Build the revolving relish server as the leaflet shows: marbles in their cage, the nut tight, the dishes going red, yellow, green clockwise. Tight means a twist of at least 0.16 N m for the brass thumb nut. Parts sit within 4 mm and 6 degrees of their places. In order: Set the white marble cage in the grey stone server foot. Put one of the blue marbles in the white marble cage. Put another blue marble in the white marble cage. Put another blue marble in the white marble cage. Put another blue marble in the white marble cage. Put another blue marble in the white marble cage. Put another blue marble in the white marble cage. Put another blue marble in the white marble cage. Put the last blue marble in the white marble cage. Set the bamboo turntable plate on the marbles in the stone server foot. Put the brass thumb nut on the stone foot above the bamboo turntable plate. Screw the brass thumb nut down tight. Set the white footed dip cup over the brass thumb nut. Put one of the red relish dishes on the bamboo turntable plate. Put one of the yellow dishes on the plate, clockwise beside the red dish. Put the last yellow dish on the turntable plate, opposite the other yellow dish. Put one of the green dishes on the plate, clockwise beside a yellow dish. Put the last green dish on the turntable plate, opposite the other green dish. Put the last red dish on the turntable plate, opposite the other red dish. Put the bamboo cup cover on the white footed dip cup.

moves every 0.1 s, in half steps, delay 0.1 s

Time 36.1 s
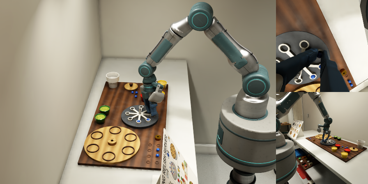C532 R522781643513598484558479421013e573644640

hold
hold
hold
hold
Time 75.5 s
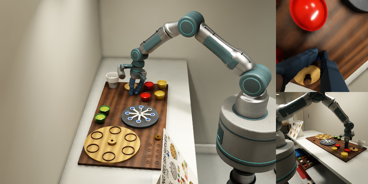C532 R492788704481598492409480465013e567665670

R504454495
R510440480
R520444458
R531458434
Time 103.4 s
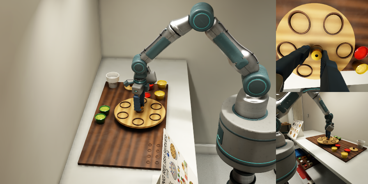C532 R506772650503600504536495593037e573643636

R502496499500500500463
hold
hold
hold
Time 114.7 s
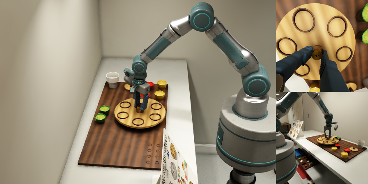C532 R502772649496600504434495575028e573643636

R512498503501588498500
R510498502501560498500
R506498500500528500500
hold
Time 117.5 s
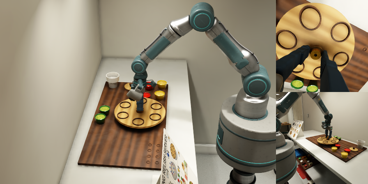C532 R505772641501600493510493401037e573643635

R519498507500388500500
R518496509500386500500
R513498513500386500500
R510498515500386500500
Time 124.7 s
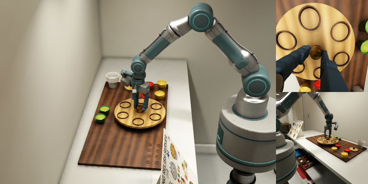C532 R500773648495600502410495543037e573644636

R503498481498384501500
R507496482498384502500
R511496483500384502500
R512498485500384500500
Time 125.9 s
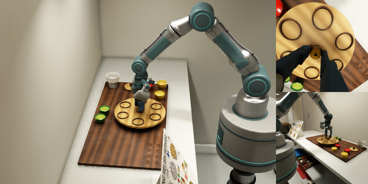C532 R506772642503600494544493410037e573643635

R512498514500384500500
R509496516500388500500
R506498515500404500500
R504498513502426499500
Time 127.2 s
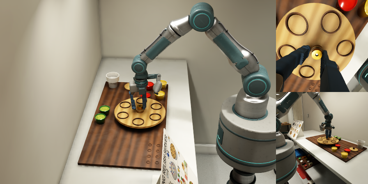C532 R508772646507600500600493507033e573643635

R504498500
hold
R504498498500514502500
R502498494500538502500
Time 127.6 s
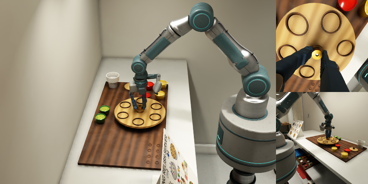C532 R508772646507600500600493506029e573643635

R502498492500566500500
R499498488500590500500
R498498488500604500500
R495498487500608500500
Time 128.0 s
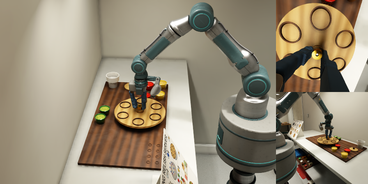C532 R508772645506600497594493465029e573643635

R493498490498608501500
R492498491499608501500
R490498493500608500500
R491498496500608500500
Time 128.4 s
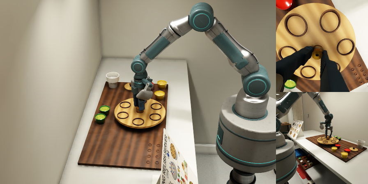C532 R506772643503600494543493410029e573643636

R490498500500608500500
R490498502500608502500
R490498504500608502500
R491498505500608500500
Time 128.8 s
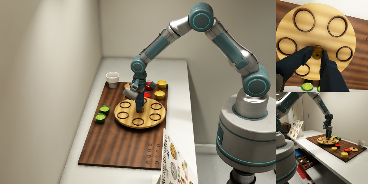C532 R503772643499600494468494405028e573643636

R494498509500608500500
R495498510500608500500
R497498510502608501500
R499498511502608501500
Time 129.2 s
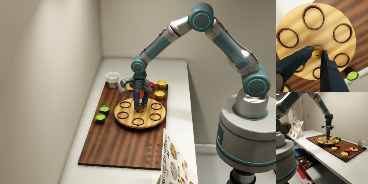C532 R501773644496600496411494454028e573643636

R503498511500608500500
R505498510500608500500
R507498511500608500500
R509498510500608500500
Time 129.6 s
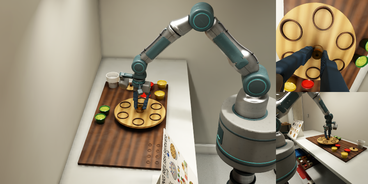C532 R501773647495600501404495529028e573643636

R511498508500598500500
R509498505502582499500
R507498501501556498500
R504498500500528500500
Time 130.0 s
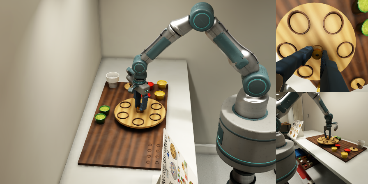C532 R502773649497600504444495583028e573643636

hold
hold
R501498498500498500510
R501498498500500500508
R501498498500500500500
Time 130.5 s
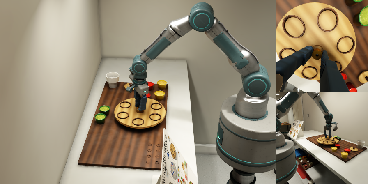C532 R503773650498600504455495589028e573643636

hold
R502496496500496500500
R499496497500476500500
R495496497500452500500
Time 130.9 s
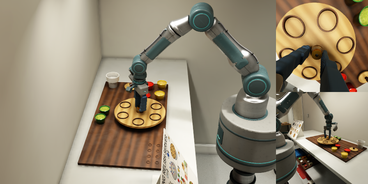C532 R503773650498600504454495589037e573643636

R491498495500426500500
R491498491499408502500
R493498488499400501500
R495496486501400502500
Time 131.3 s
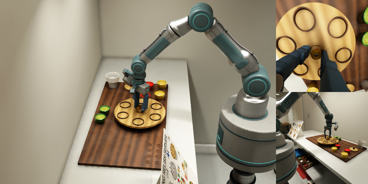C532 R501773648496600502419495558037e573644636

R498498483501400502500
R501498483500402500500
R502496486498416500500
R505496490498434500500
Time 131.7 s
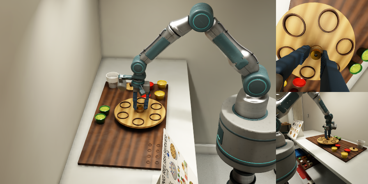C532 R500773645495600499401495491037e573644635

R505498495500462500500
R506498500
R506498500
hold
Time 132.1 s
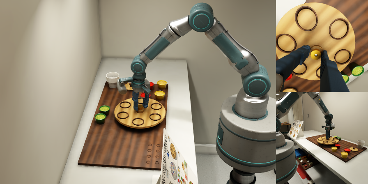C532 R500773644495600497408495460037e573643635

hold
hold
R502498501499500502463
hold
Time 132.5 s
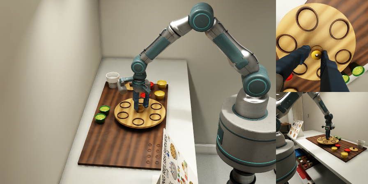C532 R501773644495600497408494461037e573643635

hold
R501496498
R500496500501512498500
R499496502501534498500
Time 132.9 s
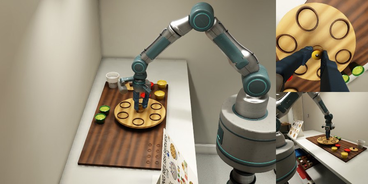C532 R501773645494600497408494461028e573643636

R500496506500558500500
R500496508500576500500
R502496511500588500500
R504496510500592500500
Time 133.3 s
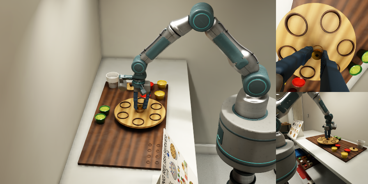C532 R501773646495600499400495504028e573643636

R506496511500592500500
R507496510500594500500
R509496509500586500500
R509498506500574500500
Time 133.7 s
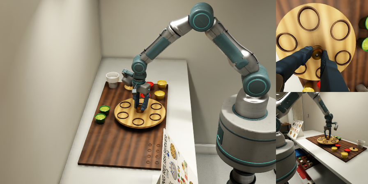C532 R501773648496600502423495563029e573643636

R508498503501556501500
R509498502503540500500
R507498500501528498500
R505498499500518500500
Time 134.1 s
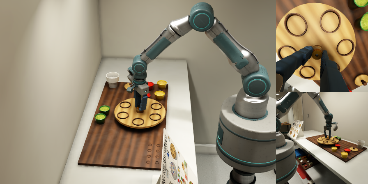C532 R502773649498600504449495586029e573643635

hold
R503498499500504500500
hold
hold
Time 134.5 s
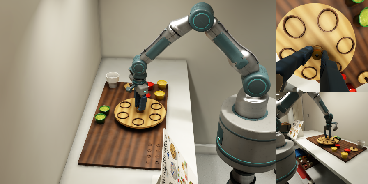C532 R502773649498600504454495589029e573643636

R503498499500500500510
R503498499500500500508
hold
hold
hold
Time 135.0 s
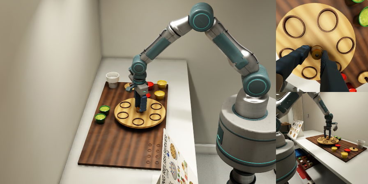C532 R502773649498600504454495589037e573643636

hold
R499498497500476500500
R495498497500450500500
R491498495499424502500
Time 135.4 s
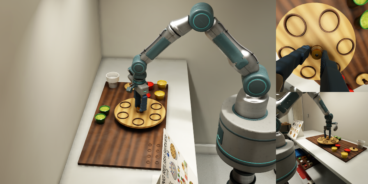C532 R502773649498600504445495584037e573643636

R491498491499410502500
R493496487501402501500
R494496485501400502500
R496496484500400500500
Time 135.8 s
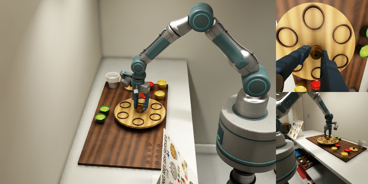C532 R500773647495600502406495534037e573644636

R502498485498402501500
R502498486498416500500
R505498490500434502500
R505498495500462502500
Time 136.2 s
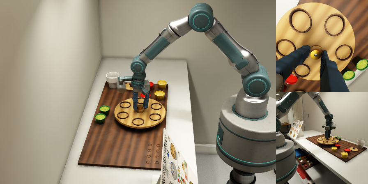C532 R500773645495600497404494471037e573644635

R509496499
hold
hold
hold
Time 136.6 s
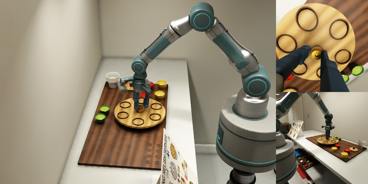C532 R501772644494600497408493461037e573643636

R502498501500500500463
R502498501
hold
hold
R500498500500504500500
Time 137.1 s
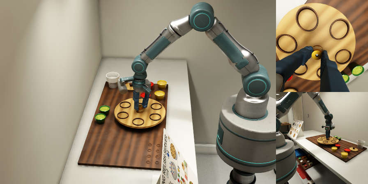C532 R501773644494600496408493461029e573643636

R499498502501522498500
R500498504501544498500
R499498508500570500500
R502498509500586502500
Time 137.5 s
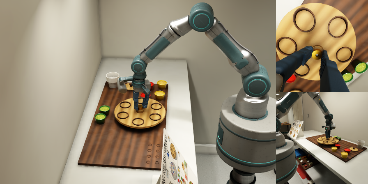C532 R501773645495600498404495474029e573643636

R503498510500594502500
R505498512500594502500
R508498510500596500500
R510498509500592500500
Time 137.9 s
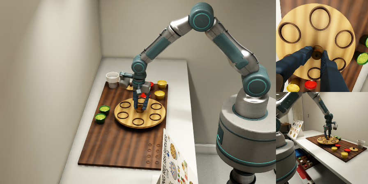C532 R501773647495600501407495535029e573643636

R510498508502580499500
R510498505502564499500
R509498502500546500500
R507498500500534500500
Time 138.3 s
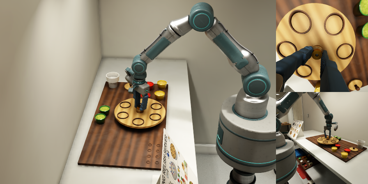C532 R502773649497600504439495579029e573643636

R504498500500522500500
R503498499500514500500
R503498499502508501500
hold
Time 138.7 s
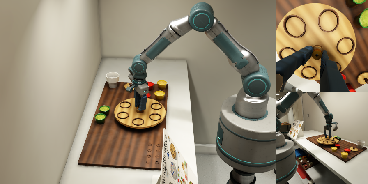C532 R502773649498600504453496588029e573643636

hold
R503498499500502500510
R503498499500502500508
hold
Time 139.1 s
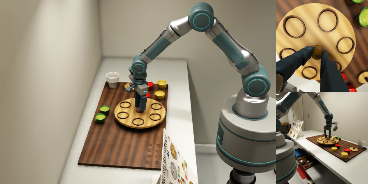C532 R502773649498600504454495589029e573643636

hold
hold
hold
R501478503500494500540
R498460510500488500540
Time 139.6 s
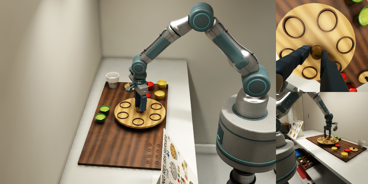C532 R502773649498600504455495589037e573643636

R489458522501478498540
R483474532502468496532
R476488537503464495500
R477494538502462497500
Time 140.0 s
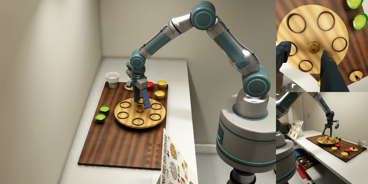C532 R500766653499600504442496582090e574642637

R481498538501462496500
R482496538503462497500
R480498536504462496500
R480498535505462496500
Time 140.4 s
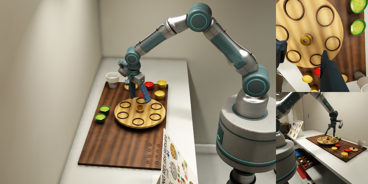C532 R496766661500600505422497563090e571646641

R480498537505464496500
R480496536503464498500
R479496536504462498500
R480498538505462498500
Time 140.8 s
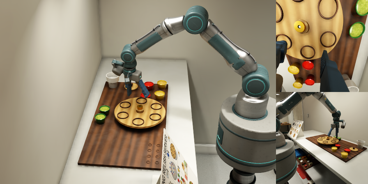C532 R491766669501600508408498540090e568650644

R480498537506462498500
R481496537506464498500
R481496537504464499500
R479496537504462499500
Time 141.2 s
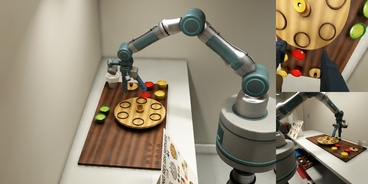C532 R486766677501599511401499513090e565654647

R479498536506462500500
R480496536506462500500
R480496535506462500500
R481496536506462501500
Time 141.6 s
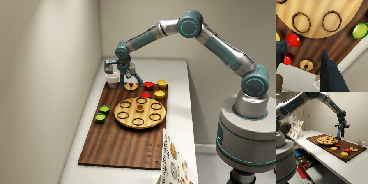C532 R482766684498599514401500486090e564657650

R480498537506464501500
R481496538506464502500
R480496537506462502500
R480496535505462502500
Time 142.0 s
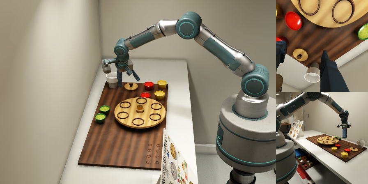C532 R477766692493598516408500460090e562660653

R479496534505462503500
R480496535506462501500
R480496535506462502500
R480496536505464504500
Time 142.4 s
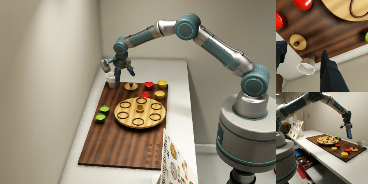C532 R473765700488598517423501436090e562663657

R480496537504464504500
R479496537504462504500
R480498536505462504500
R480496535505462504500
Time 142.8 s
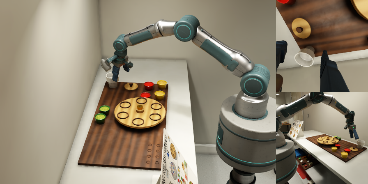C532 R468765708481597515443502418090e561667661

R481496531505464504500
R483496530503468505500
R488496524501474504500
R492496515501482502500
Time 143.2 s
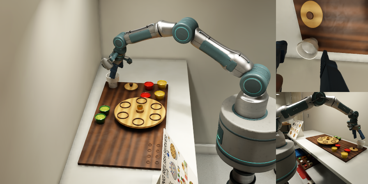C532 R464765715475596512465503406090e560672666

R498496507502492501500
hold
hold
hold
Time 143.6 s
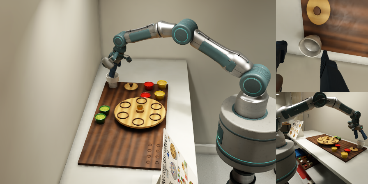C532 R462765718473596511473503404090e560674668

hold
hold
R501496496
hold
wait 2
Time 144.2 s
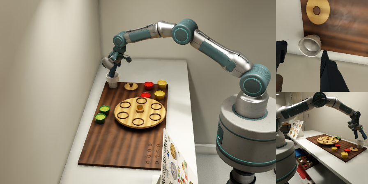C532 R462765718473596511473503404090e560674668

R498518500
R492538502
R488548503
R488538503
R494528499
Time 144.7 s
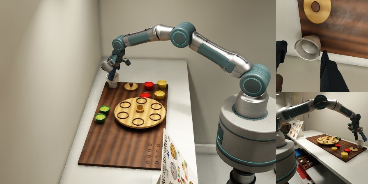C532 R460772718473596511473503404090e558679669

R496518499
hold
hold
hold
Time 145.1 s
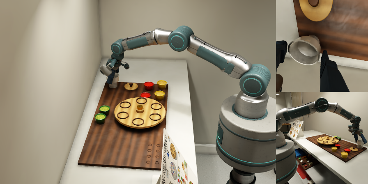C532 R459777719473596511473503404090e556684669

hold
R502498501500500500460
R503498503500500500460
R505496503500500500460
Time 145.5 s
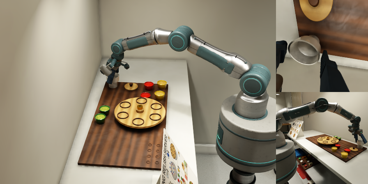C532 R459777719473596511473503404090e556684669

R504496499500500500460
R503498497500500500490
R503498497500500500490
R503498497500500502490
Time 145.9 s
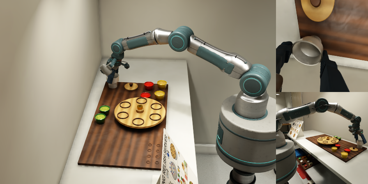C532 R459776720473596511473503404080e556684670

hold
hold
hold
hold
